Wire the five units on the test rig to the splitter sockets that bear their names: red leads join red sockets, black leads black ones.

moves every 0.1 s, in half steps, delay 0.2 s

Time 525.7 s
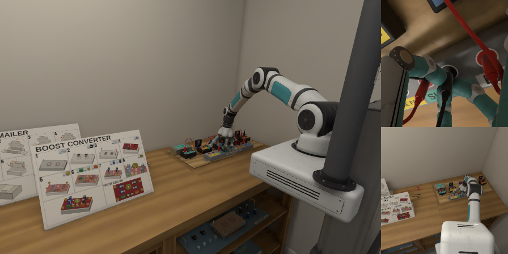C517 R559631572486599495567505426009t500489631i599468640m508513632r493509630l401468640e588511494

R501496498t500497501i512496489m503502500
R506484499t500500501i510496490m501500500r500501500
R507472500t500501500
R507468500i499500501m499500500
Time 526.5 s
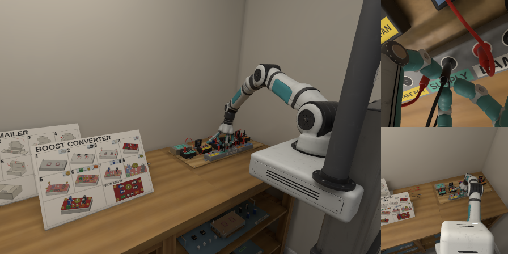C517 R559625573486599495567506426021t500481633i615462627m511515632r489515633l387463629e589508493

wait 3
R500498500
R499498502t500502500m499499500r501498500
R499498502t500505500m497496500r503496500
Rt500505500
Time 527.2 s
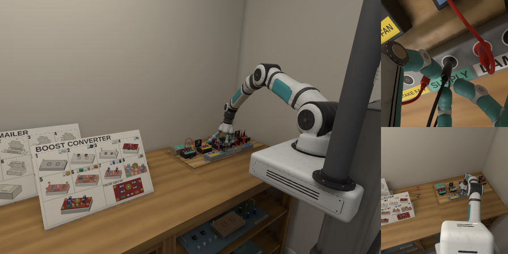C517 R559625573486599495567506426021t500482633i613463629m511515632r489515633l387463629e589508493

Rt500505500m497496500r503496500
Rt500505500m497496500r503496500
Rt500505500m497496500r503496500
Rt500505500m497496500r503495500
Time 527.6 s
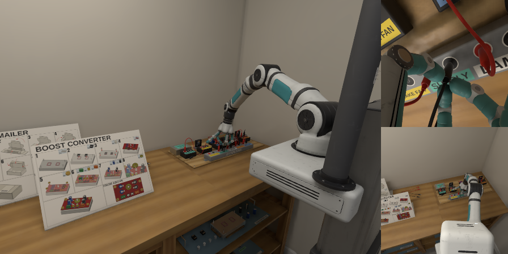C517 R559625573486599495567506426011t500487633i613463629m508511633r492511633l387463629e589508493

Rt500505500m500500499r503495500
Rt500504497i499500501m498497497r503497497l501501501
Rt500506495i498501502m496495496r504495495l502501502
R499502497i497501503l504501503
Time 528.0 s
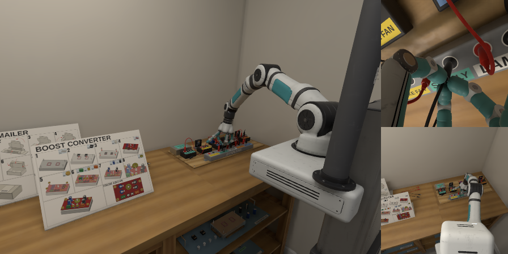C517 R559625573486599495567506426005t500491634i613463629m507509633r493509635l387463629e589508493

R501502496t500506495i496501504r504494495l504501504
R503504495i495501504m496496497r505493495l505502504
R503510495t500507494i494502505r505493494l506502505
R502516497i494502505m496495496r506493494
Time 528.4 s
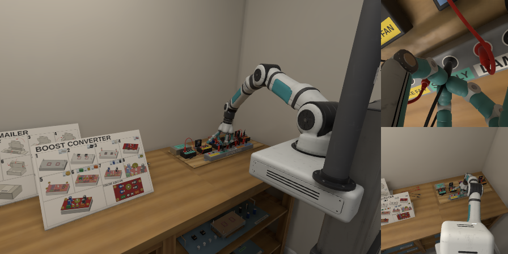C517 R559625573486599494567505426003t500492633i610464632m506507632r493509634l391464632e589508493

R499522497t500508494i494502504m495495496r506492493l505502504
R499528497i495502504m495494496l504501503
R501534496t500509493i496501503
R501538496t500510493i496501503m494493495r507491493l503501502
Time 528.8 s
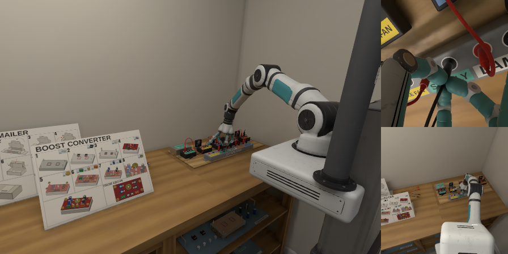C517 R559626573486599495567506426004t500492633i602467638m506507631r493509633l397467637e589509493

hold
R498532496
Rt500511492m493492494r508489492l503501502
hold
R498530496t500512492i498501501m493491494l504501502
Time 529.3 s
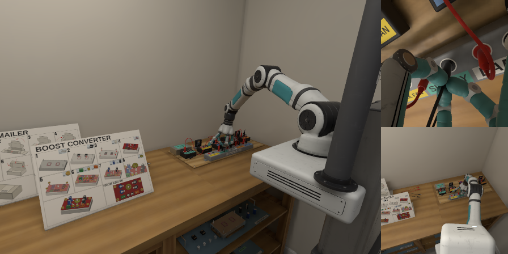C517 R559627573486599495567506426004t500492632i598468641m506508631r493509633l401468640e589510494

R498518496t500512491m493490493r509488491
R498506496l502501501
R499502494t500507494i504499498m496495495r506493493l496499498
R502500494t500496498i511496492m501502499r500501497l489497492
R502496494t500489500i515495488m505508500r496506499l486496490
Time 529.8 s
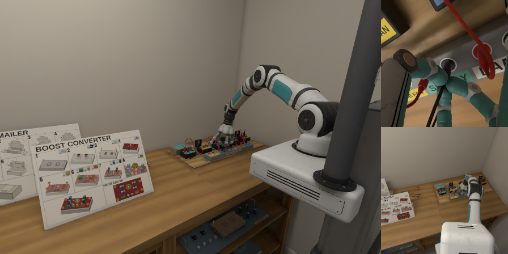C517 R559627573486599495567505426004t500492632i596469642m506508632r493509633l404469642e589509494

R501490496500500500500t500497501i512496490m500502501r500501500l488496491
R502482497t500496502m502503502r498502502l491497493
R502478497t500497501m502503501r498503501
R501466498t500492500m505506500r495506500
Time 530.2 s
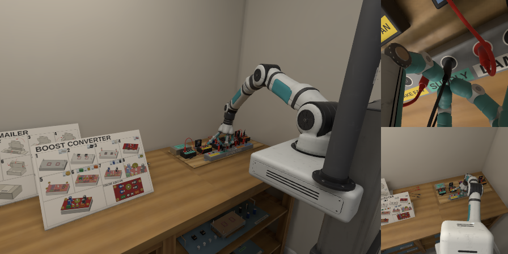C517 R559626572486599494567505426013t500486632i610464631m508512632r492512632l390464632e589508493

R501454498t500490500i501500499m506509500r494509500
R499448497t500489500m507510500r493510500
R501452498t500489501m507510501r493510501
R501462498t500492501
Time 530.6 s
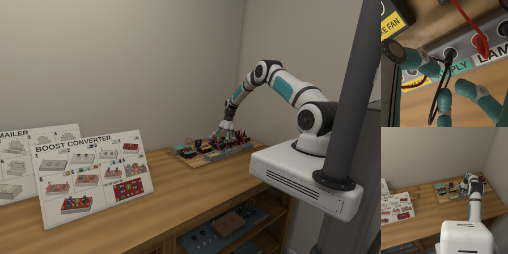C517 R560618572486599494567505426029t500477633i612463629m513518632r487518633l387464629e590504492

R501476498t500495501m503504501
R501488498
hold
R501498498
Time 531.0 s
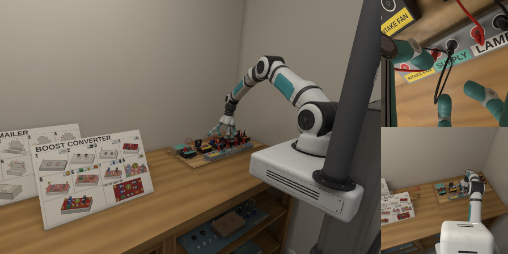C517 R560611572486599494567505426048t500468634i613463629m519526633r481526633l387464629e590499490

hold
hold
hold
R499498497
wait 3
R501486496500498500500t500504498m498497499r502498499
R497472493502492501500t500507498m496495499r504495499
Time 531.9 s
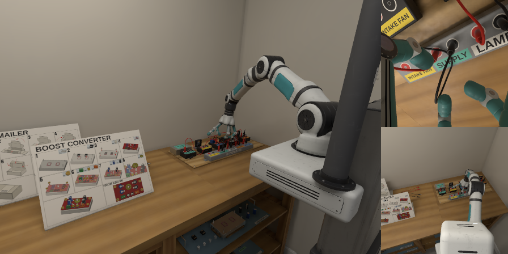C517 R559611572486599494567505426049t500467634i613463629m519526633r481526634l387464629e590499490

R490464486504474501500t500510499m494492499r506492499
R481468478504452501500t500509500m497496500r503495500
R474482470506432502500m497496500r503496500
R469496464509418501500t500501500m500499500r500499500
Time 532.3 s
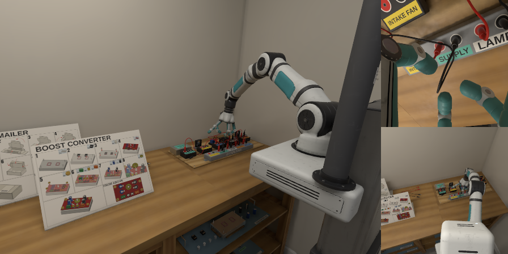C517 R558606571486599494577507436035t500475632i613463629m515521633r485521633l387464629e590496488

R466504460508412503500t500503498i498500502m498497498r502496498l501500501
R466504460506410502500t500501500i500499500m499499500r501499500l500499500
R468504461505410503500t500500499i500500501r501499499l501500500
R468504461505410503500t500505497i497501503m497496497r503496497l502501502
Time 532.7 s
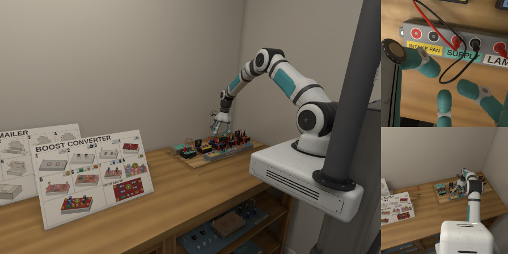C517 R551605563489599492599510492027t500480632i612463629m513518632r487518632l387463629e586492484

R468506461505410503500t500500501i500501500m500499500r500499500l499500499
R466506460504410505500t500501500m499499499r501499500l498500498
R465504462503410507500t500504498i499500500m497496498r503497498l500500499
R467504463503410507500t500499501i503499497m501501501r500501501l498499498
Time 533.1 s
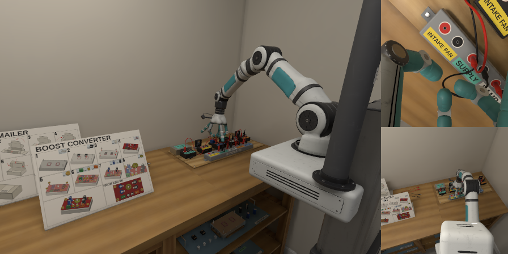C517 R544607555493599490582511556022t500482631i611464631m512516631r488516631l390464632e582490482

R468504461503410507500m500500502r499501502l498499498
R468504461500410507500i506498494l498499498
R468504461500410507500t500498501i504499496l496499496
R467506463500410507500i504499496
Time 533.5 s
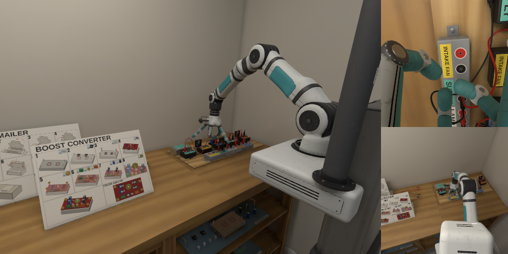C517 R537608547496599488529512595023t500481632i610464632m511516632r489516632l391464632e578489479

R467504463500412507500i502499498l496499496
R466504460499412509500l497499498
R468504461498410511500
R468504461496410509500i503499497l496499496
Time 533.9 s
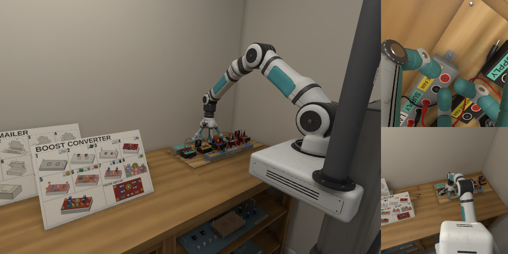C517 R529609539499599487464512593024t500480633i610464632m511516633r488516633l391465632e573489476

R468504461496410509500l498499498
R467506463496410509500
R467506463495412511500
R468504461494412513500
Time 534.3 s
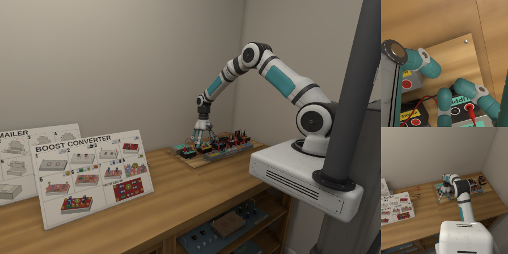C517 R522611531502599484414510549024t500480633i611464631m511516633r488516633l387463629e569488473

R470504463494410513500
R470506463492412512500
R469510464492416512500
R472518466492422512500
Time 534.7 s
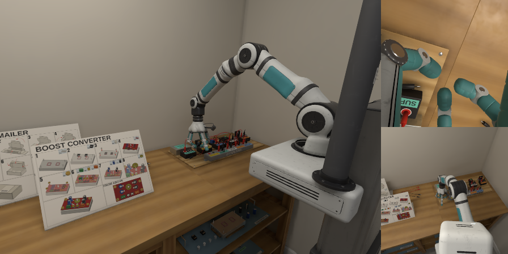C517 R515612523505598482401502485024t500480633i611464631m511516633r488516633l387463629e564489470

R481540475494440508500
R490564483497462505500
R496574492499482504500
R501572498
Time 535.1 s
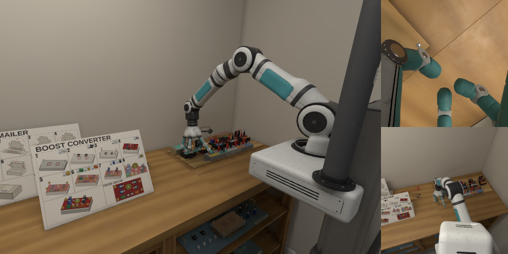C517 R509619516508598481421495439024t500480633i611464631m511516633r488516633l387463629e559493469

R503558499
R503542499
R503524499
R503512499500500500500
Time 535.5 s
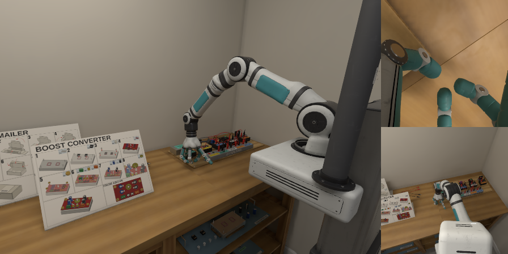C517 R509634516508598481424493436024t500480633i611464631m511516633r488516633l387463629e555502472

hold
hold
hold
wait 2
R504496501
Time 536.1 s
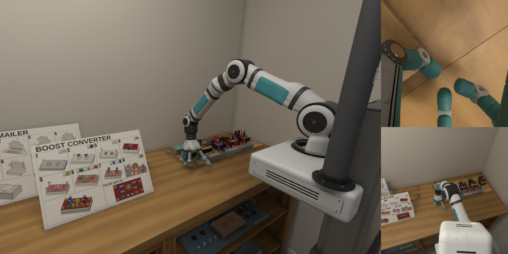C517 R509636516508598481424494436024t500480633i611464631m511516633r488516633l387463629e554505473

hold
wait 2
R511500502
R519500508
R522498510
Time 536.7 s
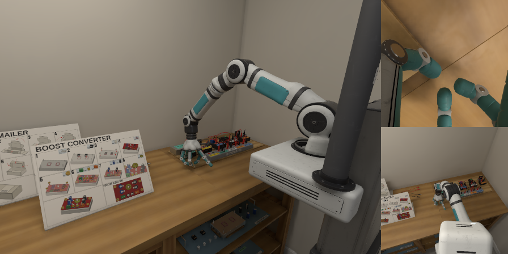C517 R509636516508598481424494436024t500480633i611464631m511516633r488516633l387463629e554505473

R520496509
R519498503
R519498496
R521498490
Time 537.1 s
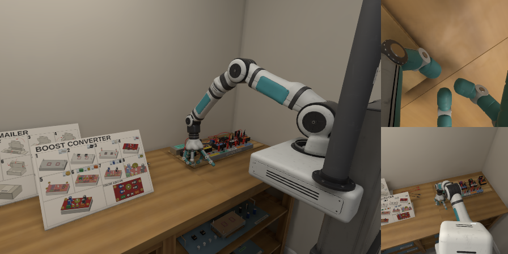C517 R513636518508598481424493436024t500480633i611464631m511516633r488516633l388463630e556504474

R524498490
R527498489
R526498491
R519498493
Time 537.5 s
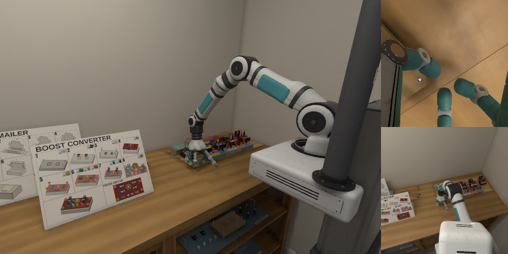C517 R517636516508598481424494435024t500480633i611464631m511516633r488516633l388463630e558501474

hold
R503498499
hold
hold
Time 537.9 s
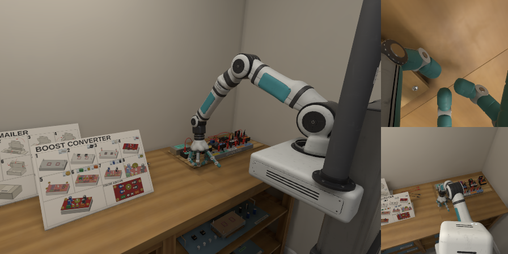C517 R520636515508598481424494436024t500480633i611464631m511516633r488516633l388463630e559499474

R492498509
R485498522
R493498532
R510500536
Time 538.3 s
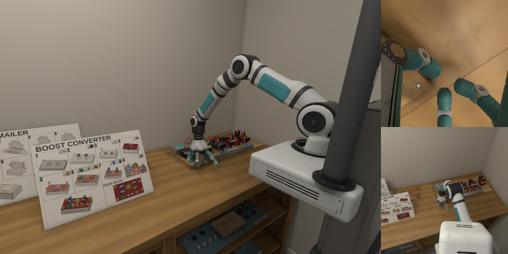C517 R518636517508598481424494436024t500480633i611464631m511516633r488516633l388463630e559500474

R521498533
R525498524
R524498507
R520498492
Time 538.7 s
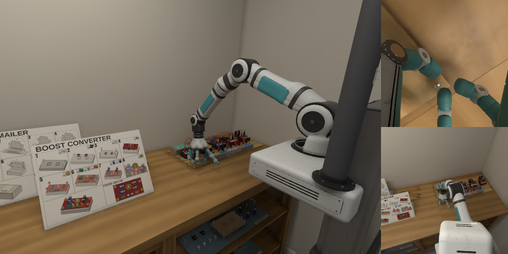C517 R520636524508598481424494436024t500480633i611464631m511516633r488516633l388463630e560504477

R518498481
R515498474
R513498470
R512498472
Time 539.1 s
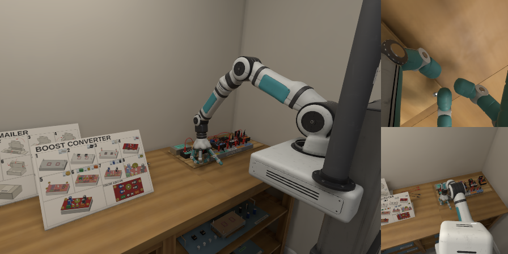C517 R524636522508598481424494436024t500480633i611464631m511516633r488516633l388463629e561502477

R508498481
hold
hold
hold
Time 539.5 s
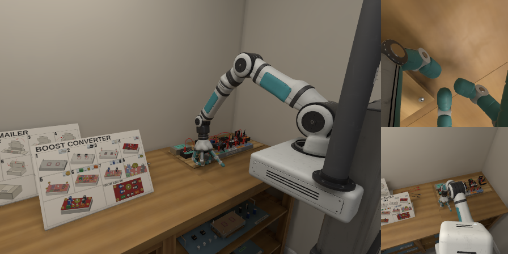C517 R526636517508598481424494436024t500480633i611464631m511516633r488516633l388463629e562498475

hold
hold
R502498489
R502498479
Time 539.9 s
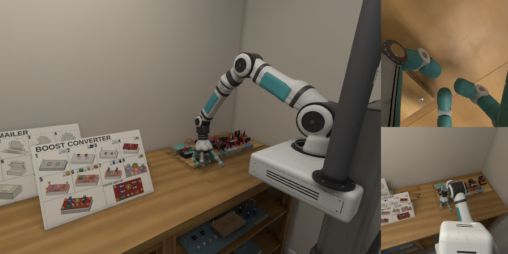C517 R526636517508598481424494436024t500480633i611464631m511516633r488516633l388463629e562498475

R504498473
R505498472
R506498473
R509498477
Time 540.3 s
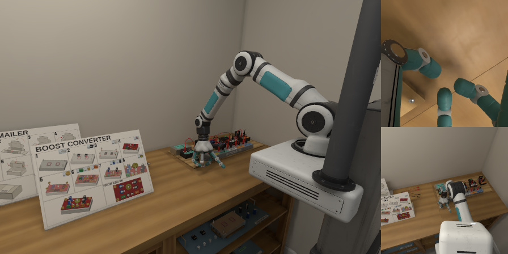C517 R526636513508598481424494435024t500480633i611464631m511516633r488516633l388463629e561497474

R509498480
R506496485
R501486491
R497474501
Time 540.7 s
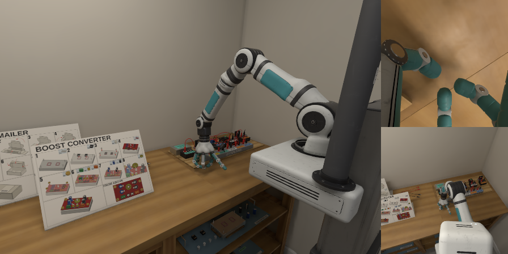C517 R527636508508598481424494436024t500480633i611464631m511516633r488516633l388463629e561494472

R496460502
R499454502
R501468498
hold
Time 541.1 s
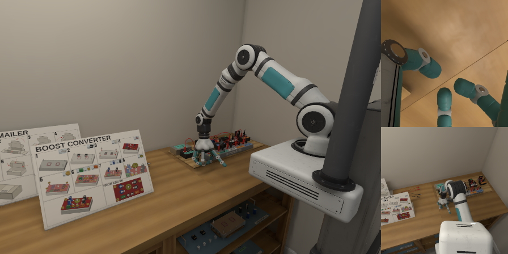C517 R526630508508598481424494436024t500480633i611464631m511516633r488516633l388463629e562491470

R503498499
hold
hold
hold
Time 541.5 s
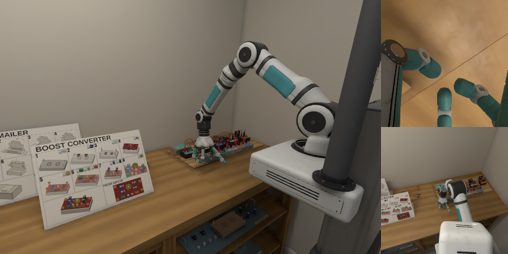C517 R526628508508598481424494436024t500480633i611464631m511516633r488516633l388463629e563488469

hold
hold
hold
hold
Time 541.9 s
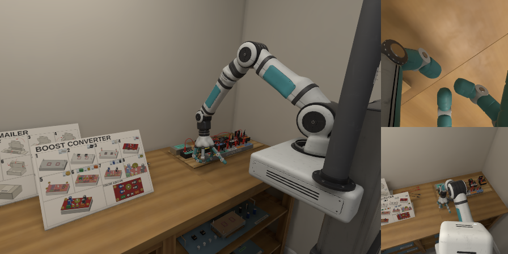C517 R526627508508598481424494436024t500480633i611464631m511516633r488516633l388463629e563488469

hold
R501484506502504501500t500502500m499499500r502498500
R499470516504514501500t500503498i501500499m498497498r502497498l501500501
R493466546513536499500t500501500i502500498m499499500r501499500l500500499
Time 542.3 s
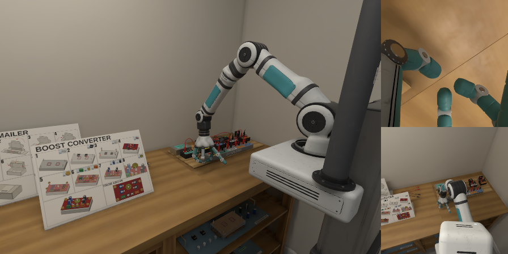C517 R526627508508598481424494436024t500480633i611464631m511516633r488516633l388463629e563488469

R484476576520558499500t500503498i501500499m498498498r502498498l501500501
R478490604524578500500t500500501i503499497m500500501r500500501l500500499
R476504614527588504500l497499497
R479524602524580507500l497499497
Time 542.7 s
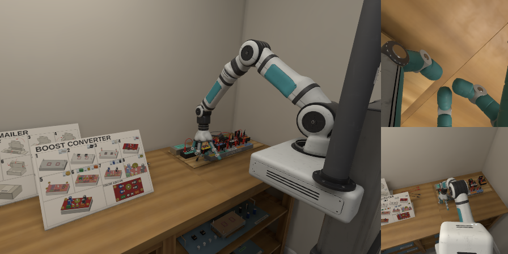C517 R523622520504599490407499463018t500483631i610464632m510514632r490514632l389464631e565487469

R483540578519562508500l497500498
R491548545511536505500i503499497l497499497
R498542518505516503500l499500499
R501526503
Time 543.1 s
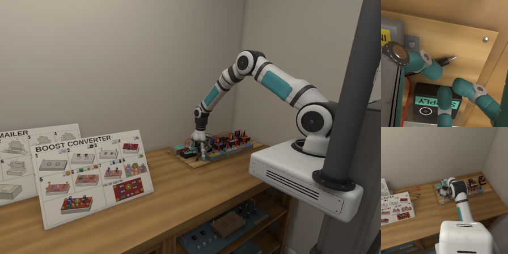C517 R518628541498600504401498515019t500482632i611464631m510514633r490515633l388464630e564496476

hold
hold
R503498499
R502500501502502501500
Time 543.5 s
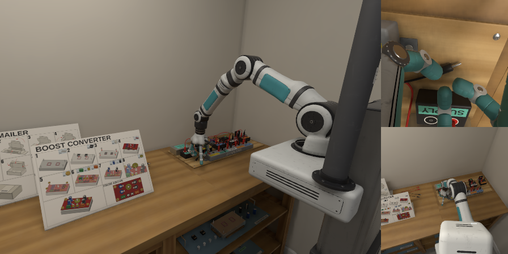C517 R518633542497600505402496518019t500482632i612464630m510514633r490515633l387463629e563501478

R498512506503514509500
R496526509505526518500
R498532511507526519500
R499530509504520515500
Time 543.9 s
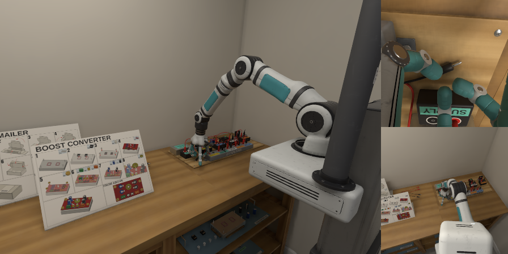C517 R517635543493600507403492525019t500482632i612464630m510514633r490515633l387463629e563501478

R499522504503512509500
R502512501t500502500i501500499m499498500r501498500
R504510498t500505500m498497502r503496500
Rr503496500
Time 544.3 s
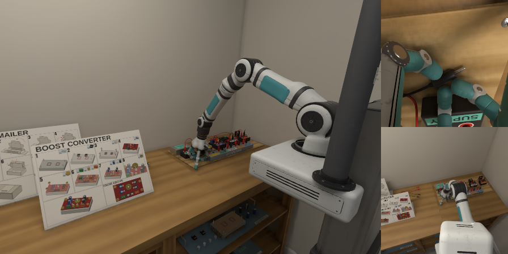C517 R516640545485598512409482536018t500482632i612464630m509512630r490514633l387463629e564503480

Rt500505500i502499498m499499503r500500499
Rt500505500m499499503r499501499
Rt500505500
Rt500501500m500499504
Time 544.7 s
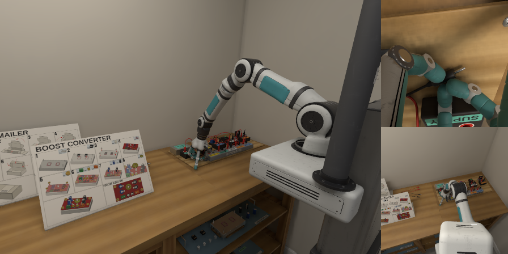C517 R515640545485598512409482536008t500488633i611464631m506508629r492512633l387463629e564504480

Rt500499499
Rm500500504
Rt500499500m500500505
Rm500500506
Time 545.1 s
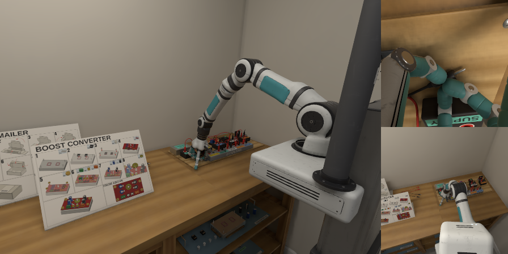C517 R516640545485598512409482536005t500490632i612464630m503505628r491513632l387464629e564504480

Rm500499507
Rm499499506
R504508498m499499505
Rm499499504
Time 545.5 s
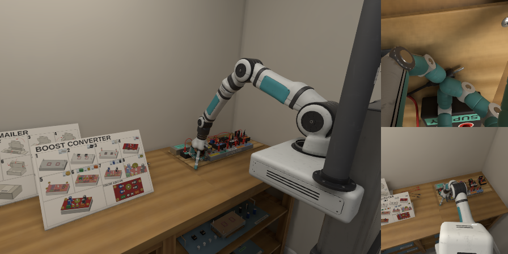C517 R515640545485598512409482536004t500488633i612464630m501501629r491513632l387464629e564504480

hold
Rt500504497i499500500m501503502r500499499l502500502
Ri497501502l505501504
Ri497501503l505502505
